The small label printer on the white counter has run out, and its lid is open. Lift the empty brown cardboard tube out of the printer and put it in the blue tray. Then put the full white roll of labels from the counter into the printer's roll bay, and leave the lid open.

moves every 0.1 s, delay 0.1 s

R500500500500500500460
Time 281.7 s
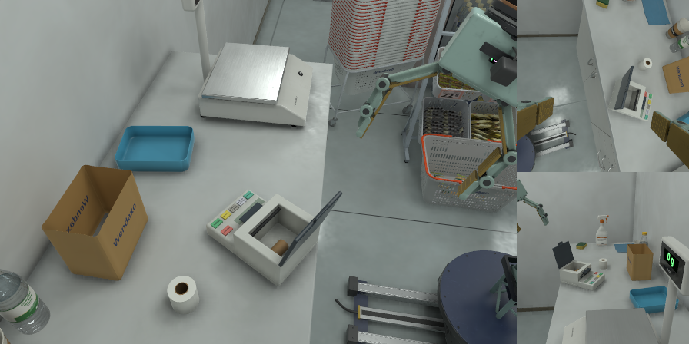C547 R564621370463592487416472547176e668454406

R493501502499501502460
R482503505498503504460
R468506510497504506460
R455507513496506508460
R450511515497506507460
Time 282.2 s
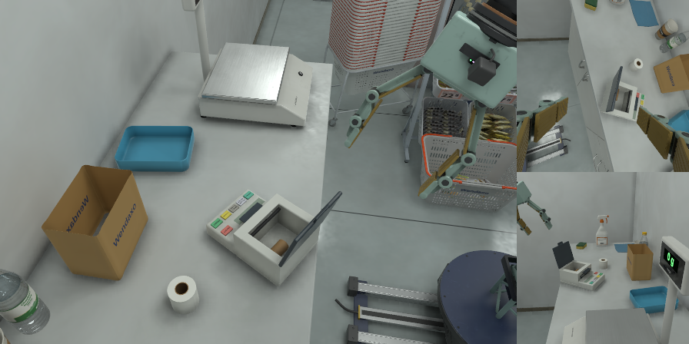C547 R551623374455588486422468554120e660457406

R449516515499506503460
R455526516500506496460
R464538517501506489460
R471545514502505485460
R476545510502504484468
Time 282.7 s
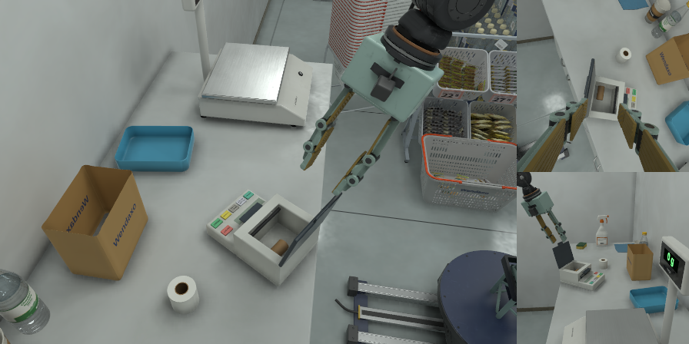C547 R530639381466594490424479561048e634471406

R479541505501503483500
R480538501500503482500
R480534496498502482500
R480530493497501483500
R480525491496500485500
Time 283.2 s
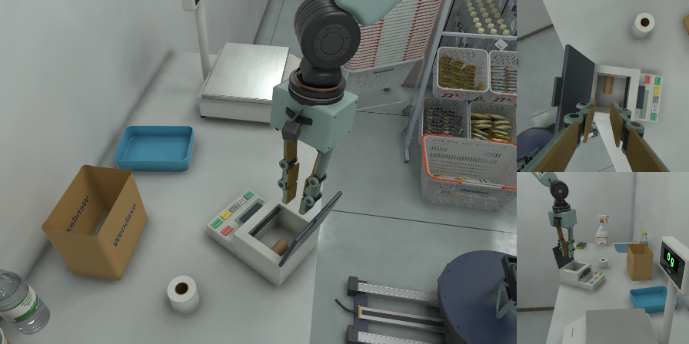C547 R519659381501600490424507564031e605496404

R480521489496499488500
R482516490496499490500
R485510491496499493500
R490506494496500496500
R496503497
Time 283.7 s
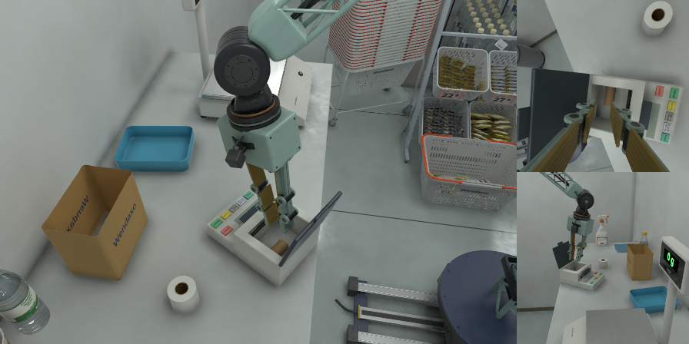C547 R510666376520597485426525562031e589517404

R499501499
hold
hold
hold
R501512499503500503500
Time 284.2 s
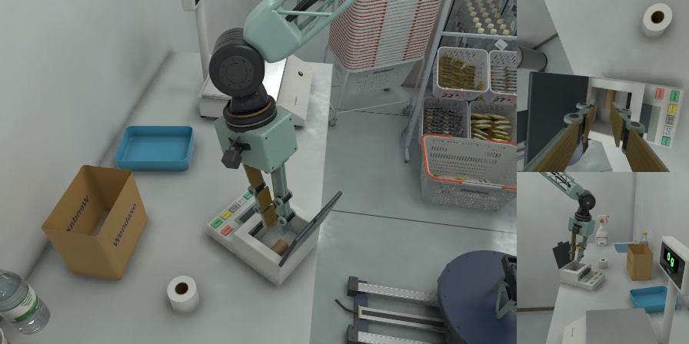C547 R510666376519597484426525562031e589517404

R502525498506499506500
R503534496506499507500
R502534497505499507500
R501530498
R500525498
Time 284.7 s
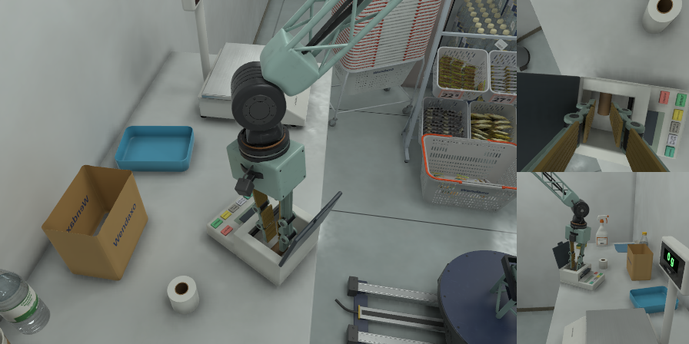C547 R511682374510599492423513563031e588520399

R500519501
R500514501
R500507500
hold
hold
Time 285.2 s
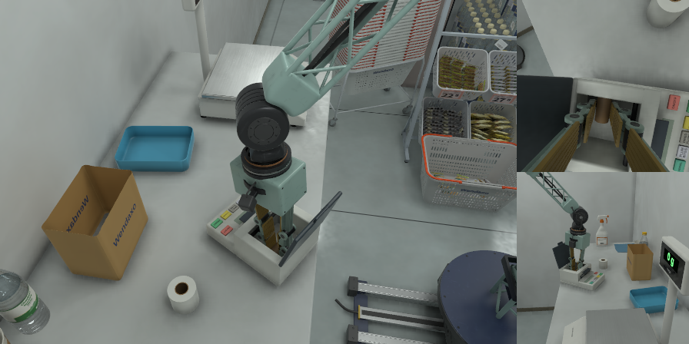C547 R511688374510599492423512563030e586523398

R500500501500500500492
hold
hold
hold
hold
hold
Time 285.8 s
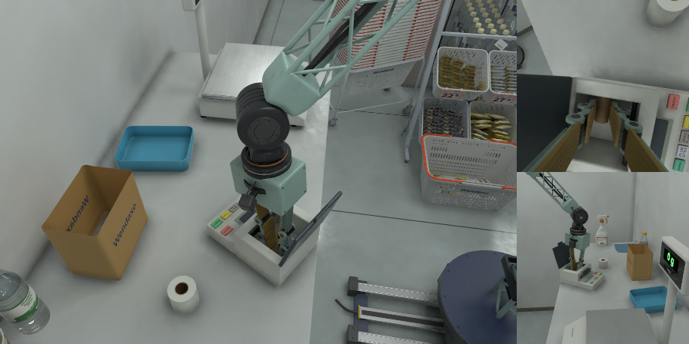C547 R511688375510599492423512563027e586523398

R500489500
R499477500
R499463501
R498459502
R491457509500499502500
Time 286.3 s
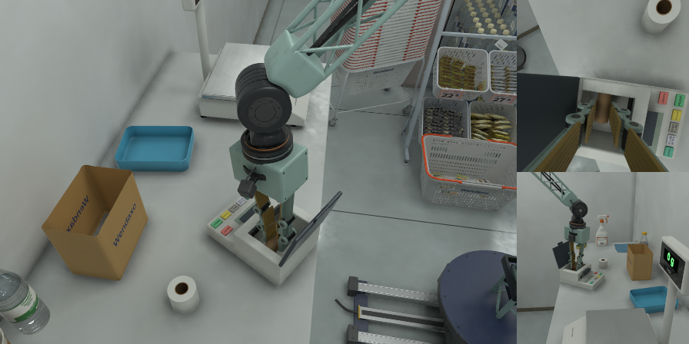C547 R510675375509599492423512563027e591515399

R483462517500498506500
R474479527500497511500
R467497534501496516500
R463505539502495518500
R463503540503495519500
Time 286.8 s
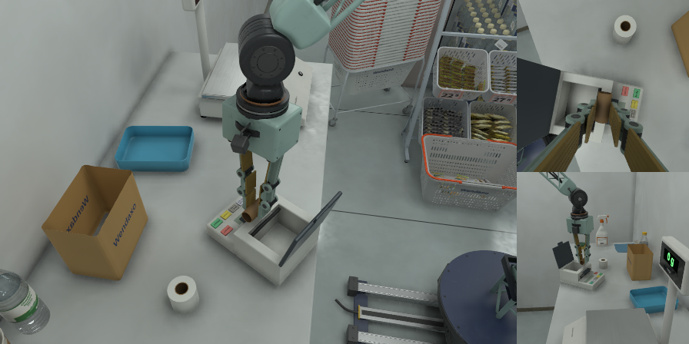C547 R495666390489599493418495557027e596507408

R464499541504495520500
R464497541505494520500
R465494542505494519500
R466492542506494518500
R466491543507494517500
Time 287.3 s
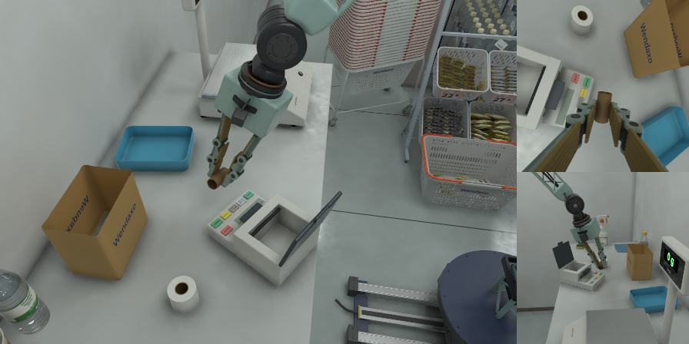C547 R476663412458591496419465546027e596505419

R467491543508494516500
R467494544509492514500
R466497544510491511500
R466503545510491506500
R467510546510490502500
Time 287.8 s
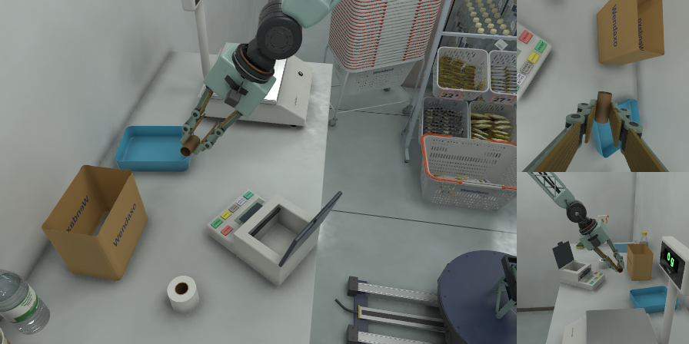C547 R458661434442581502422444526027e592510430

R468515546509490498500
R469517545508490496500
R467519541506489495500
R465520536504488496500
R468525526502490498500
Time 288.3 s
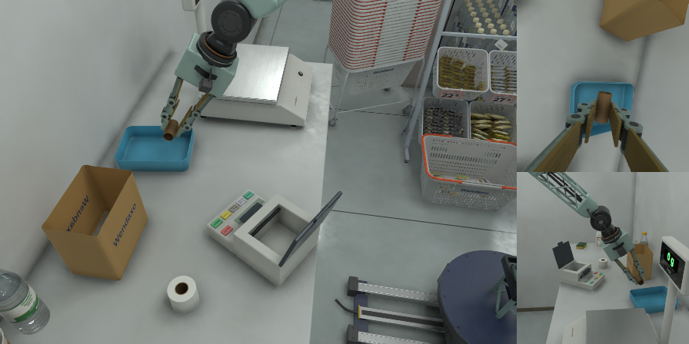C547 R441669457450587500413450502027e581531444

R474528515501492500500
R483525507
R491519502501498503500
R498510499
R500504499500500501500
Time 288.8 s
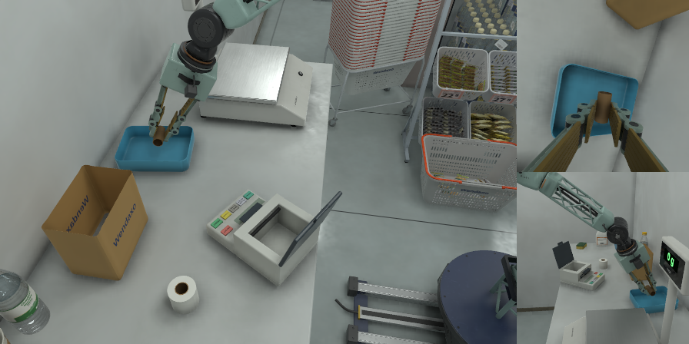C547 R433680461450587497414450494027e575546448

hold
hold
R497510500
R494519500
R493524499
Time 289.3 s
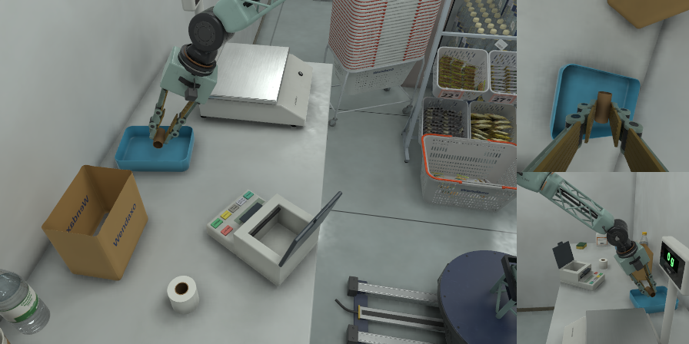C547 R432684461451587497413451495027e573550448

R494522499
R496515500
R498512500500500501510
R499505500
R500501500
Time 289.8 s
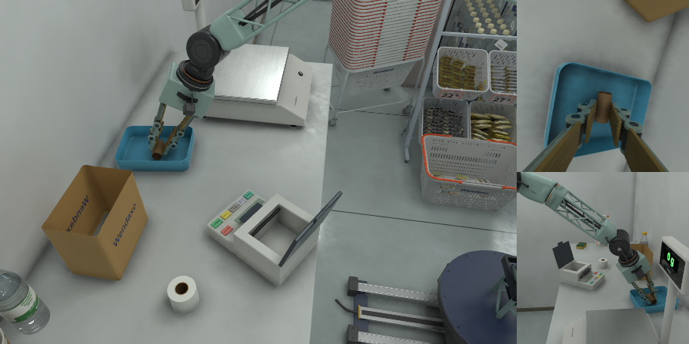C547 R430692461450587497414450495036e571556448

hold
hold
hold
hold
R505489500
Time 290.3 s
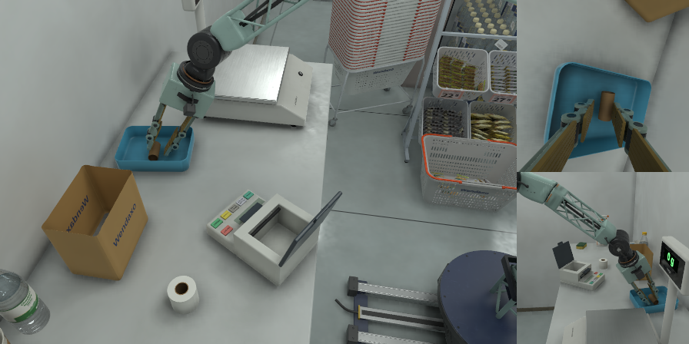C547 R430692461450586497414450495037e571556448

R511477499500501500509
R519465494500504501500
R524463485500507502524
R524469473500508503500
R520477463499509505516
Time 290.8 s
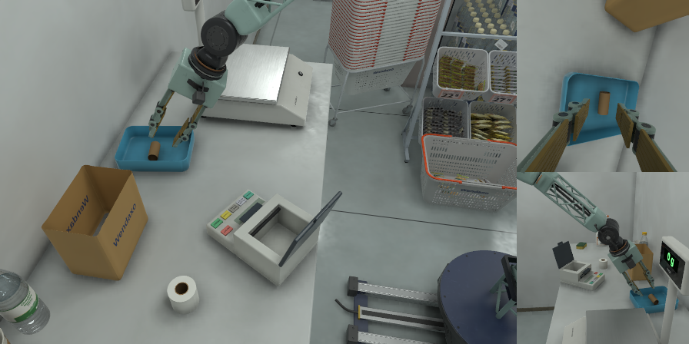C547 R439675455445584501416445502061e579534443

R516485455497509505500
R515485449494507504508
R515484447493506503500
R515487447492506501506
R517492446491506497500
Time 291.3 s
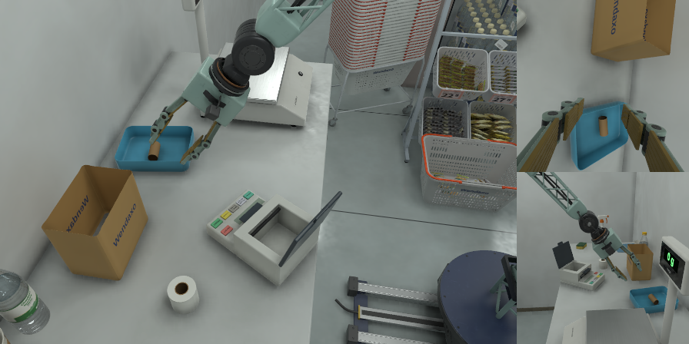C547 R448667428438578501423439520084e586519427

R520498447490507494500
R522505447489507490500
R523510450488506487500
R522513451486505486500
R520512449484503486500
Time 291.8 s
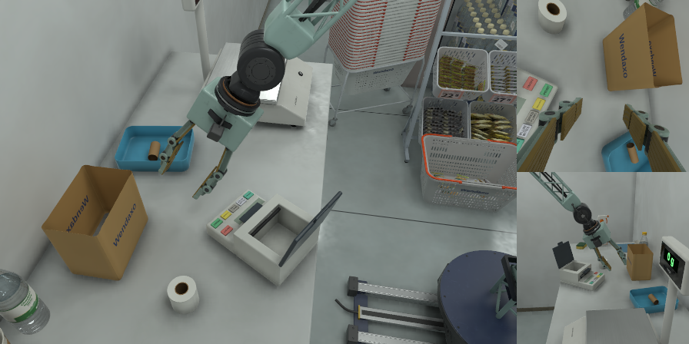C547 R460670402451587491419458541084e588517415

R518508446483501487500
R515503445482500488500
R512497443481498490500
R507493442481497492500
R503495445482496493500
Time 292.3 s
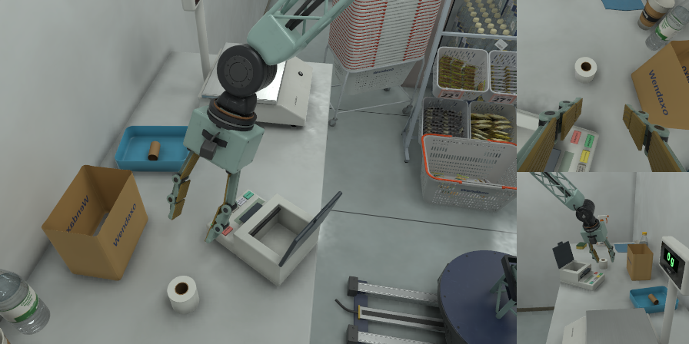C547 R468670373468589466414488550084e586521411

R498501450484496495500
R495507463488497498500
R495510477492498500500
R496508488
hold
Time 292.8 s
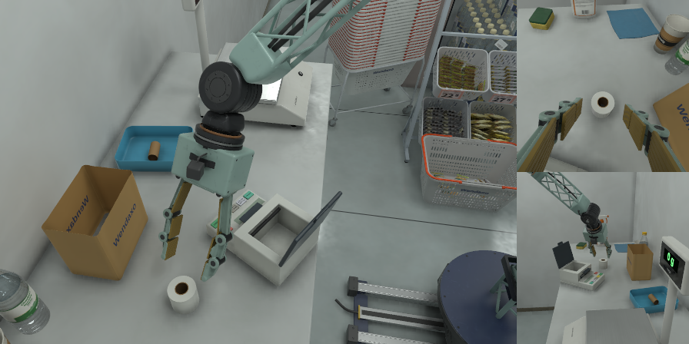C547 R467673356474584452412500548084e581530408

hold
hold
R499502499500500500495
R497509494
R494516489501500499490
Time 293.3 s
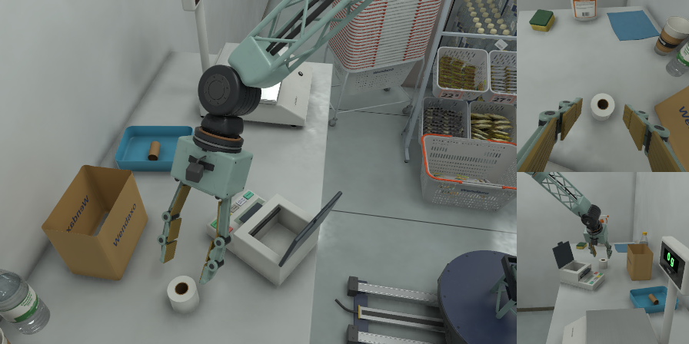C547 R466675354474583451412500548080e580532407

R493520487502500499500
R493519487502500499500
R495515491
R496511494
R498505497
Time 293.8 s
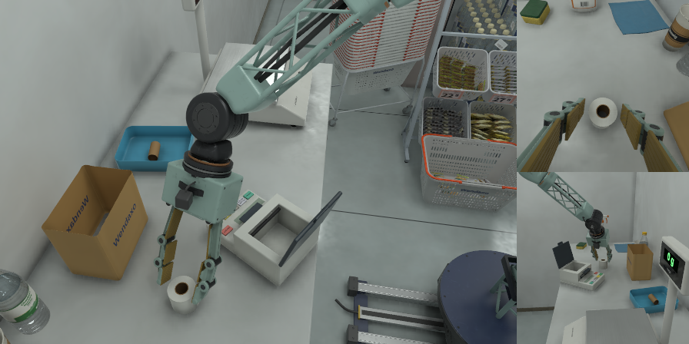C547 R463684349476585453412501547074e577541403

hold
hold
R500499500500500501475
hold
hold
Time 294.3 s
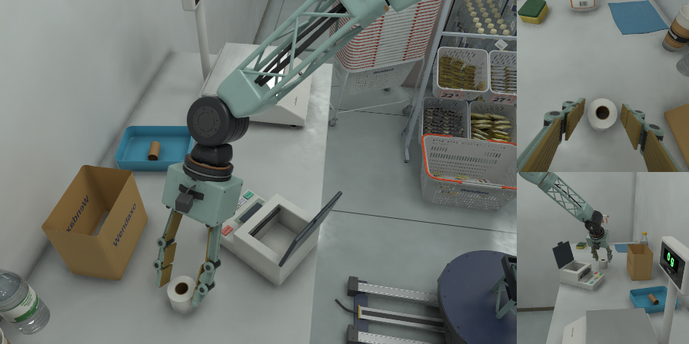C547 R463684348475585453412500547063e577541402

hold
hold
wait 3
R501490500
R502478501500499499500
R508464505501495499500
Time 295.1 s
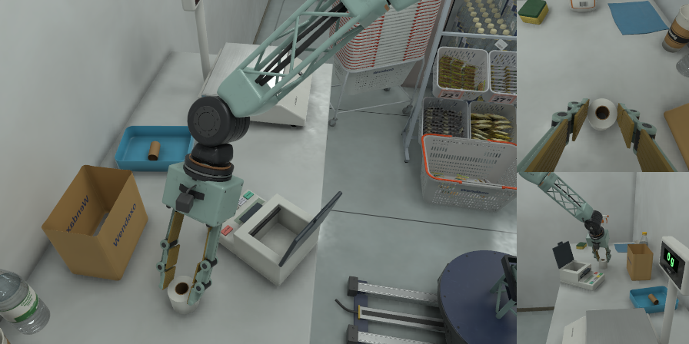C547 R463681348474584453412500547057e578538403

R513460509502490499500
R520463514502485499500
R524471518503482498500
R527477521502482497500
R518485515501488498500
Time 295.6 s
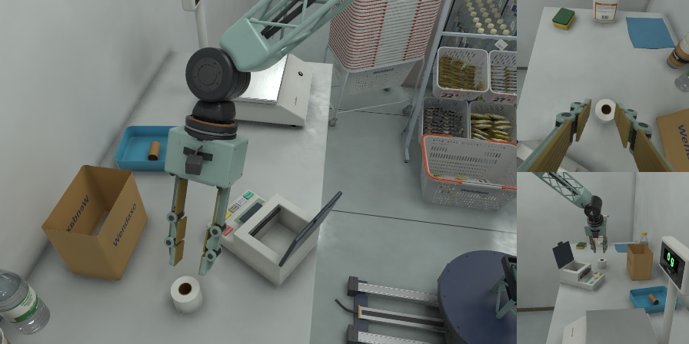C547 R472663355485587452404498526049e584525409

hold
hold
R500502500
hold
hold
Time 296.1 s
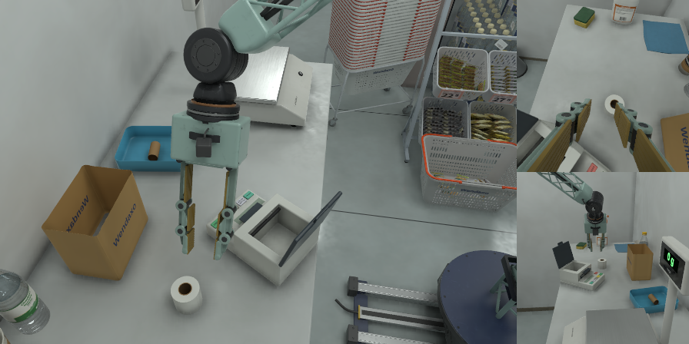C547 R476660358490587452402499520049e584525410

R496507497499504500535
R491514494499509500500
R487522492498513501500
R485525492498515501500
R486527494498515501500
